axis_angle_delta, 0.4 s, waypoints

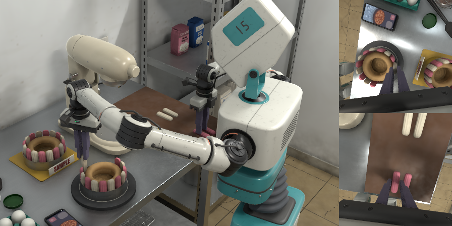R 324 -184 36, 0 0 -100, -15 -99 0, 28. L 553 303 131, 0 0 -100, 98 20 0, 12. Camera -344 1414 1204, 38 -75 -54, -88 -47 3

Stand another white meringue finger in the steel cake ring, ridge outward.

right position: 0.0 0.0 -1.2; rotation: -0.02 -0.99 0.17 0.1
left position: -0.2 0.1 -3.5; rotation: -1.00 0.04 -0.02 0.5; gripper: 1.1
